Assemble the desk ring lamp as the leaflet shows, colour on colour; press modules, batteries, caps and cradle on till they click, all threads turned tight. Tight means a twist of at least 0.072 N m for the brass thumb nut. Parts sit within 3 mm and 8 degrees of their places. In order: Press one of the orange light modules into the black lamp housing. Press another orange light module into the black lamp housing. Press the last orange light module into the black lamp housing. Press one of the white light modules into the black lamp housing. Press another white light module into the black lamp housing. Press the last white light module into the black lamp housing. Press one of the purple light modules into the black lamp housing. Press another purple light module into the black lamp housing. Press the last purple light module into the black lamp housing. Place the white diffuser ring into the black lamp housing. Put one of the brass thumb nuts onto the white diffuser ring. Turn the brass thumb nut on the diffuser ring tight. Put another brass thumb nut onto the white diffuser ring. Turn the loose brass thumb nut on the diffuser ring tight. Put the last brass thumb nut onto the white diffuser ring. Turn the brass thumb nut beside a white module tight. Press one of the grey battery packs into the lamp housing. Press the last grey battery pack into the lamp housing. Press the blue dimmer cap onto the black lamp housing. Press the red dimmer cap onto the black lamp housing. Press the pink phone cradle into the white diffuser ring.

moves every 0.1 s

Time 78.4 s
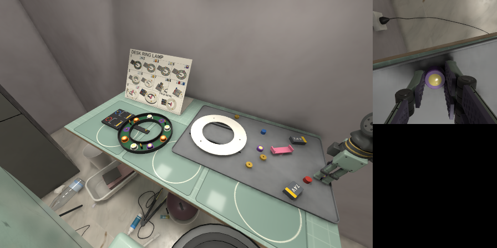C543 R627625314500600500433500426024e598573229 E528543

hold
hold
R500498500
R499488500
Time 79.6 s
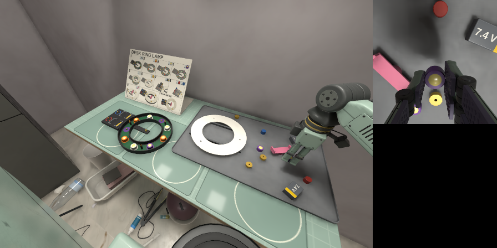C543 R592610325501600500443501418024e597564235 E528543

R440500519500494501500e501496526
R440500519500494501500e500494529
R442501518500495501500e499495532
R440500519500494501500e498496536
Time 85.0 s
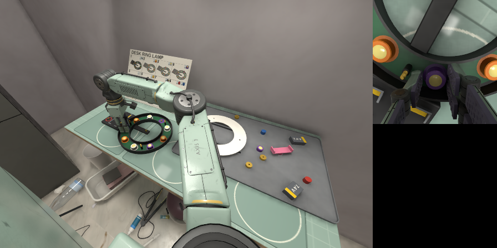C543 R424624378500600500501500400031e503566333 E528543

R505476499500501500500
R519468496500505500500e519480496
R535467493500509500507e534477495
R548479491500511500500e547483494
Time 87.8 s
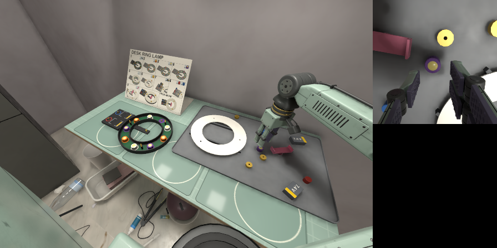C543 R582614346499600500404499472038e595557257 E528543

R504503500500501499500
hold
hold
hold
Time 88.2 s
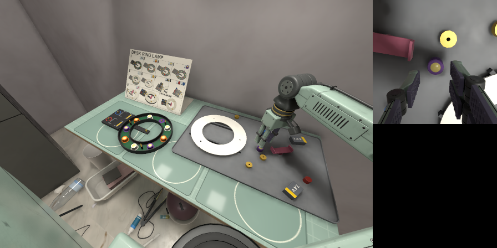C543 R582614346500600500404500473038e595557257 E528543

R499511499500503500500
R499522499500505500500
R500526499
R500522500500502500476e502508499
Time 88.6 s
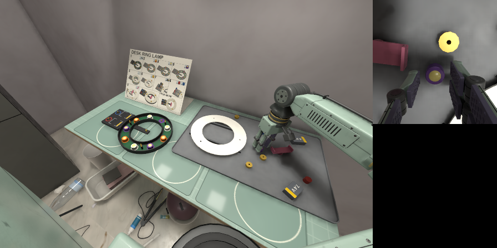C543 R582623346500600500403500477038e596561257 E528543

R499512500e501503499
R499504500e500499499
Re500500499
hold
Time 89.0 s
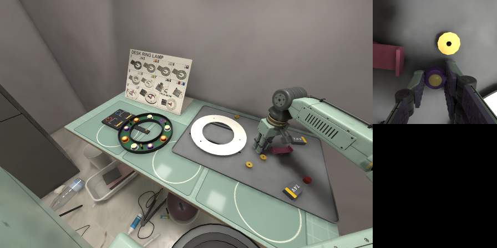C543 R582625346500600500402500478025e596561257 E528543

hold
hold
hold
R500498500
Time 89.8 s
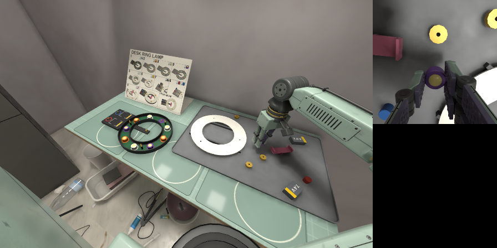C543 R577615348500600500402500481024e595558258 E528543

R458477518500508500500e490482524
R450490521500510500500e489489531
R446498523500510500500e487491535
R445500523500510501500e484491538
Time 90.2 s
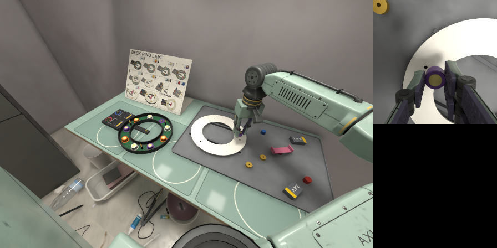C543 R555611357501600500400501495024e590552271 E528543

R447500522500511501500e485499537
R446500522500511501500e485510541
R446500523501510500500
R446500523501510500500
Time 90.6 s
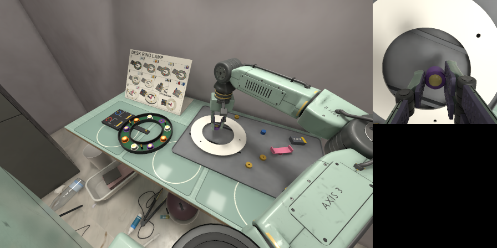C543 R532611367500600500401500512024e582553289 E528543

R446500523500511500500e471496538
R446500523500511500500e468495537
R446500523501510500500e466498536
R444499523501510501500e463499535
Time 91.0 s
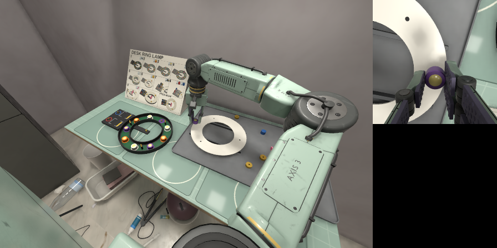C543 R508611377500600499404501527024e568551306 E528543

R446500523501511501500e460499533
R446500523501511500500e457500531
R445500523501511500500e454502529
R447500522501510500500e454503525
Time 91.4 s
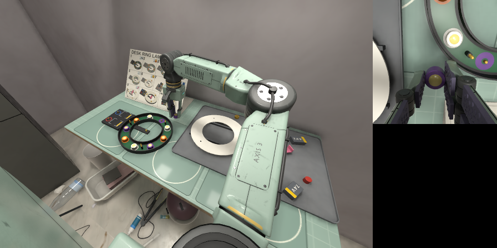C543 R485610386500600499410501543024e549551320 E528543

R450502521501509500500e454505522
R454506520501509500500e455507519
R468510514501506500500e470509512
R484511507501503501500e487507506
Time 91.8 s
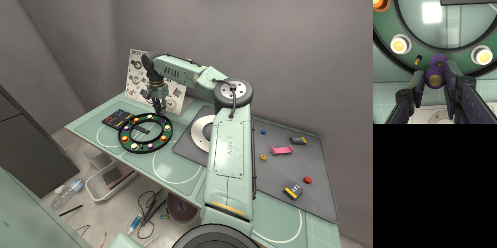C543 R468613393501600499415501552024e531555328 E528543

R494508504501502501500
R498504502
hold
hold
hold
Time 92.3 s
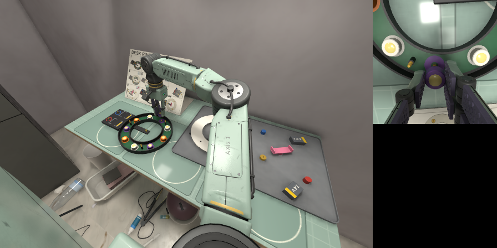C543 R467615394500600500416500554024e529556329 E528543

R500508500500499500500
R501517500500498500500
R501519500
R500516500
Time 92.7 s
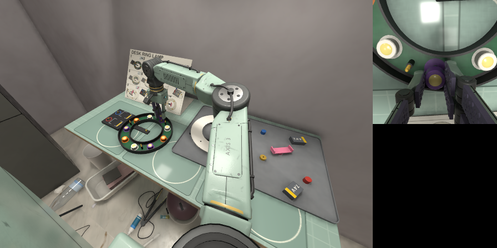C543 R467620394500600500415500552024e530559329 E528543

R500513500
R500511500
R500511500
R500513500e500503501
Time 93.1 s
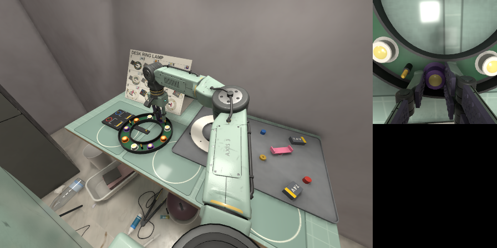C543 R467624394500600501415500552024e531561330 E528543

R501513500e501502500
R501508500
R500503500
R500499500
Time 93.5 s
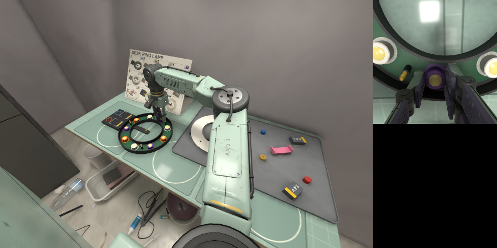C543 R467625394500600500415500552024e531560330 E528543

R500498500
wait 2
R500499500
R500500500500500500510
R500500500500500500507
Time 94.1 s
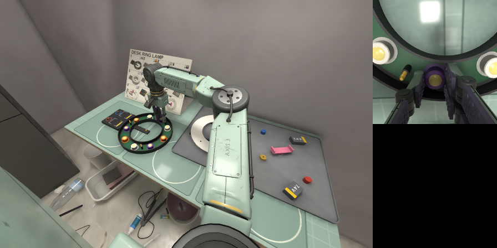C543 R467625394500600500415500552025e531560330 E528543

hold
hold
R501498500
R502488500500498500500
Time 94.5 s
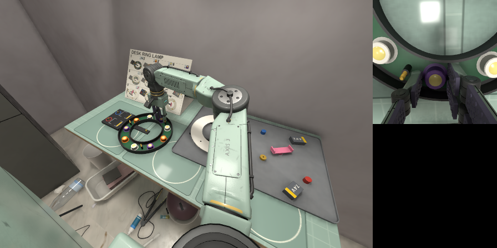C543 R467625394500600500415500552031e531560330 E528543

R504477499501495500500
R514470496503484499500e514483491
R526469492504472498535e526480486
R533478490505464497500e535486483
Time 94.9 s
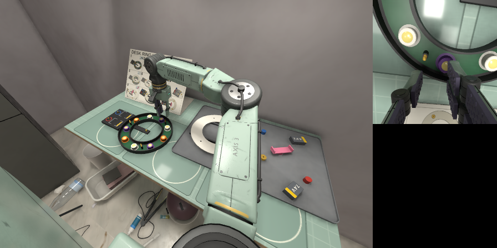C543 R473613392501600504405499530031e537554326 E528543

R535490490506461496500e538493482
R537498490505459495500e538496480
R537499489505459494500
R537499489505459493500
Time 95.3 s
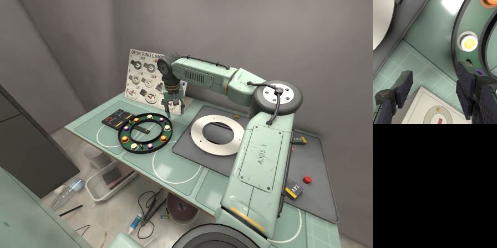C543 R489610388502599514404506472060e553552317 E528543

R537500489505459492500e535501476
R537501490505460491500e533500474
R536500489505460490500e531501473
R536500489505460489500e529502472
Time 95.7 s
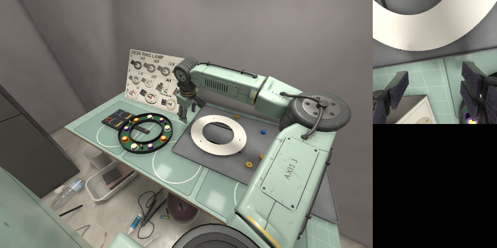C543 R505610383503597524440522423066e569552306 E528543

R536500490505461487500e528503471
R537500490504461486500e526502470
R537500489504461486500e525503468
R537500489504462485500e524504466
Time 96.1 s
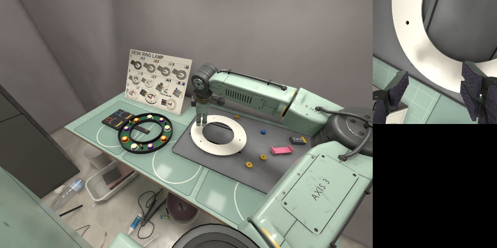C543 R521610378505594534498534406066e580554293 E528543

R537500489504462483500e523504464
R536500489504462483500e520504464
R537500489504462482500e519504461
R537500489504463481500e516505462
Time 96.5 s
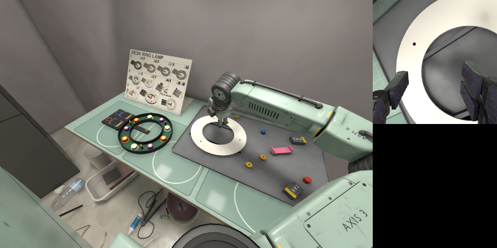C543 R537610374506590544557533424066e589556277 E528543

R537500489503463479500e514504462
R536500489503464479500e511503462
R536500490503466479500e509504463
R534502490503468479500e508505463
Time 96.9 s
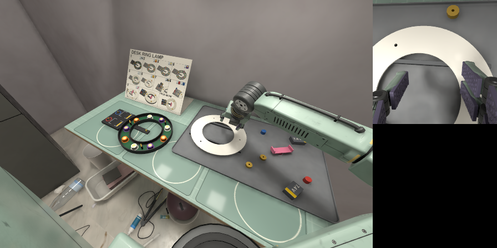C543 R553610369508585552594511468066e595557260 E528543

R531503491503471480500
R524505493502478484500
R515506496501485489500
R507505498501492494500
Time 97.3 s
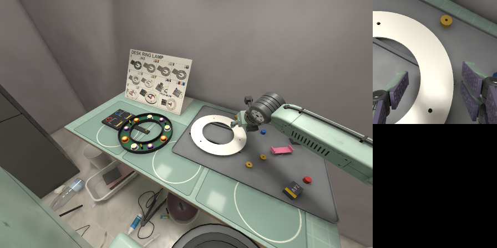C543 R563612366509581558599488501066e597560249 E528543

R504503499
hold
hold
hold
R500500501500499500500
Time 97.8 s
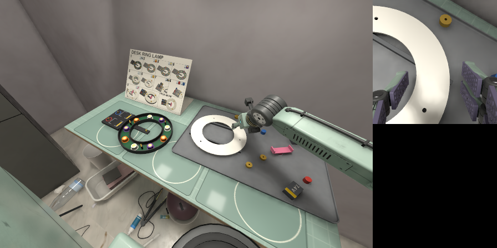C543 R564613366509581559599486504066e597560248 E528543

R501500502
R501500502
hold
hold
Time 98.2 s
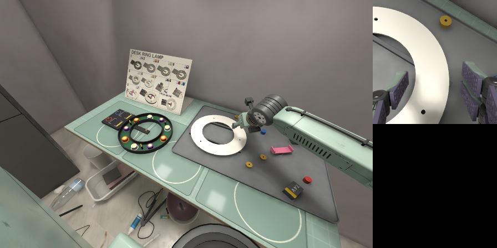C543 R564613366509581559599486504066e597561248 E528543

R500508500
R499516500
R499520500
R500518500
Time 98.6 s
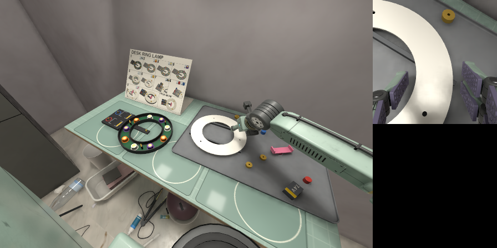C543 R564618366508581559599486505066e598564249 E528543

R500515500e501504501
R500512499
R500507499
hold
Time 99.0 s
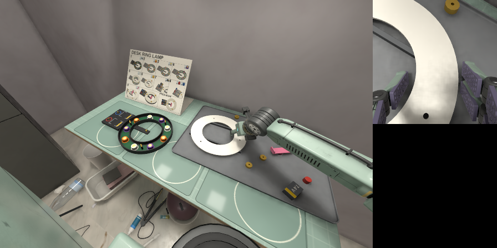C543 R564624366509580559599486505066e598566249 E528543

hold
R500499500499500500476
hold
R500500501500500500500
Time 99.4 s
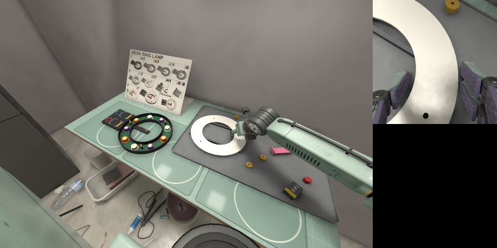C543 R564624366509581558599486505062e598565249 E528543

hold
hold
hold
hold
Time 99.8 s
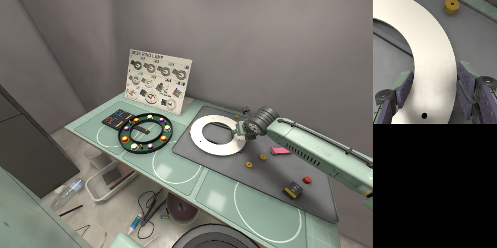C543 R564624366508581558599486505055e598566249 E528543

hold
R500499500
R500490500
R498479500
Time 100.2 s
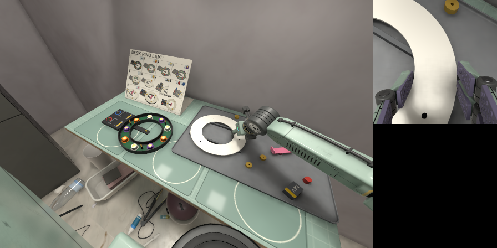C543 R564622366509581558599486505055e598565249 E528543

R490473498500503500500
R481475497500506500500
R470484497500509500500
R463494496500512501500
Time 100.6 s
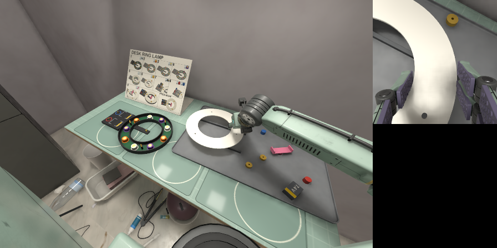C543 R556612365514581557599486496055e596558254 E528543

R459499495500513501500e489482534
R457500495500512500500e487485540
R456500495500512500500e488502547
R457500495500513501500e484505550
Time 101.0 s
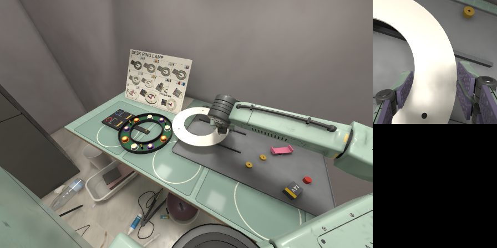C543 R538612363525580554596485477055e591553271 E528543

R455500495500513501500
R455499496500513500500
R455500496500512500500
R455500497500512501500
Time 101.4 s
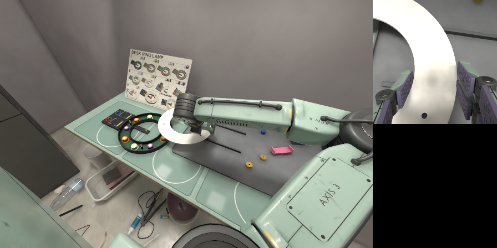C543 R519612361535580548590485459055e579550293 E528543

R453500497500513501500
R454500497500513501500e455494542
R454500497500512501500
R454499498500512501500e450493532
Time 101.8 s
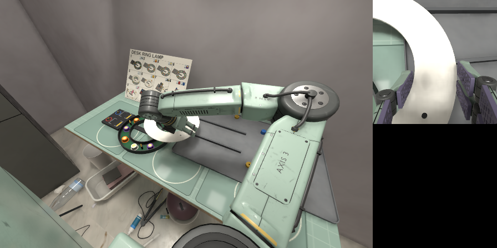C543 R499612360544581540580486442055e559548312 E528543

R453500499500512501500e447494529
R452500499500512501500e447500526
R452500499501512501500
R452500499501512501500
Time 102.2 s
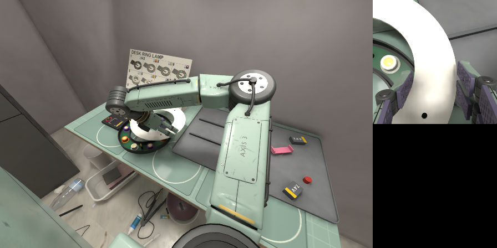C543 R478612359550581531567486427055e535548324 E528543

R452499500501512500500
R454501500500511500500e447502510
R464505500500508501500e459500505
R477508501501505501500e475504503
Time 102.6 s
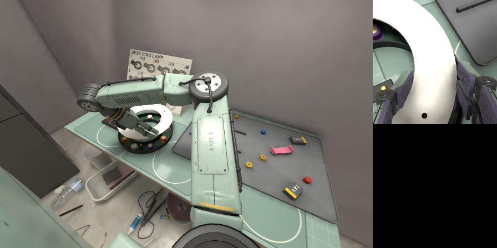C543 R459613359555581522554485417055e514550329 E528543

R489508501e488505502
R496504501501501501500
hold
hold
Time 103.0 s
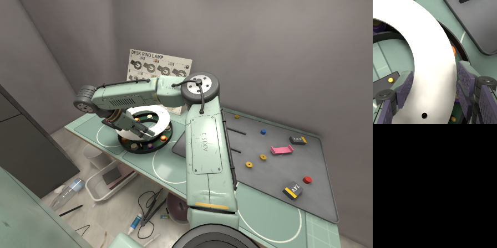C543 R456615359555581521552487416055e510552330 E528543

R503501492
R506501484500501500500
R507501481
R507502481
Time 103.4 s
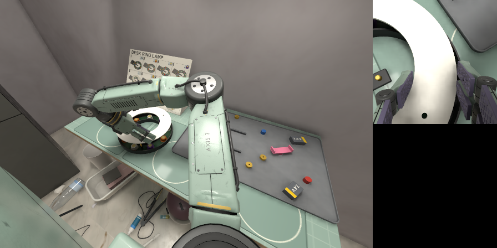C543 R458615354555581520551487415055e513551330 E528543

R505504486e503495498
R503506491e499492497
R501507496500501500500e497493498
R501507499e497494498
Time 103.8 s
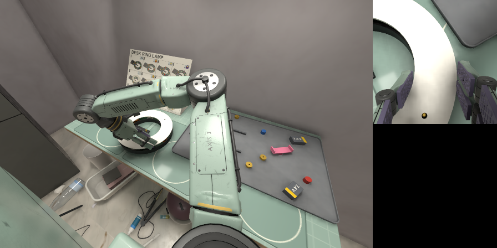C543 R460618350555581520551486415055e514549329 E528543

R500507500e498498499
R500508500
R500508500
R500507500
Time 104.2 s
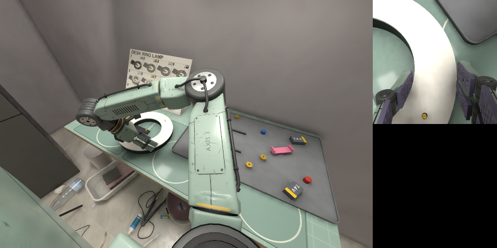C543 R460621350555581520551486415055e513549329 E528543

R500505500
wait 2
R500502500
R500500500500500500511
hold
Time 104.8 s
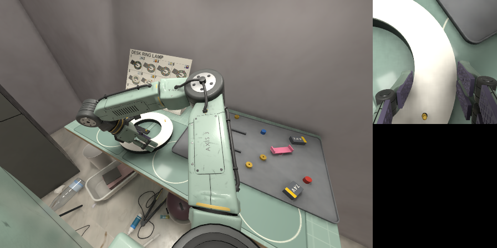C543 R460622350556581520551486415056e513550329 E528543

hold
hold
R500498500
R502488499
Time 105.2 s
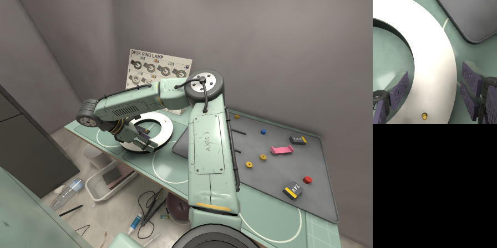C543 R460621350556581520551486415066e513549329 E528543

R507478498500500501500
R522473495499500504500e531480489
R539475491497500507470e552479483
R551485488497500508500e566486478
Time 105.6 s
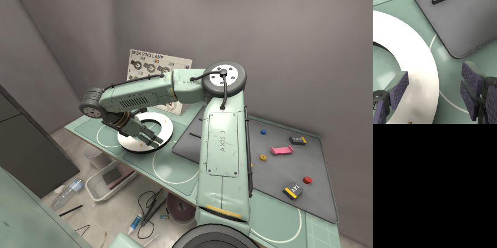C543 R469611347551584519552488415066e526543325 E528543

R558495487496501509500e572495473
R560500486496501510500e575501466
R561501486496500510500e574507459
R559501486496500509500e568512454
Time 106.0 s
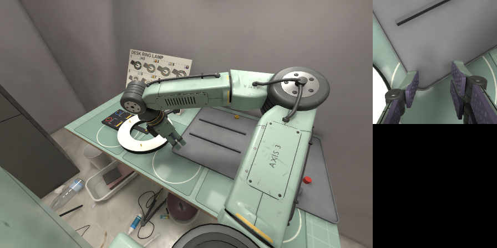C543 R494610342538591515553491416037e557542310 E528543

R560501486495501509500e566516447
R559500486496501509500e559520443
R560500486496500510500e553524438
R560501486496500509500e545526436
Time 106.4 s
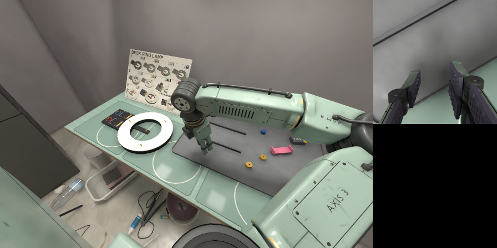C543 R520610335524597509554495416036e584551285 E528543

R559501486496500509500e534526437
R559501486496500509500e526525438
R560500486496500509500e516509437
R555502487496500508500e509505446
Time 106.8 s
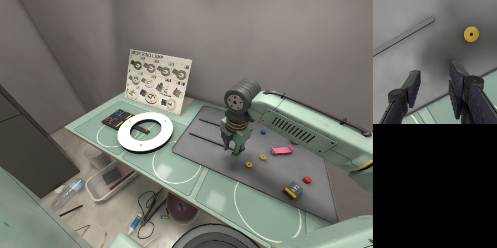C543 R545611329509600504555498417036e596560257 E528543

R550504488497501507500e506512458
R536508491498501506500e504516473
R520510496498500503500
R509508499
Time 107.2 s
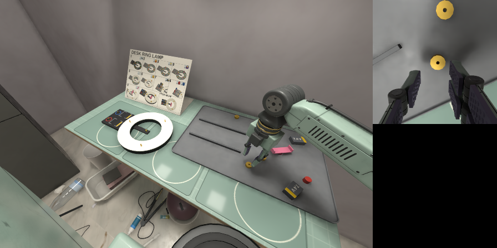C543 R562613326500600500555500416036e598566244 E528543

R504504500
R501501499500500500500
hold
hold
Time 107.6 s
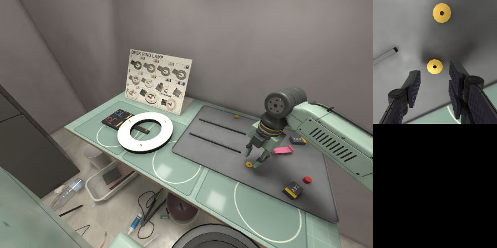C543 R563614325500600500555500417036e598567243 E528543

hold
R500504501500492500500
R501508501500484500500
R501514500500482500500
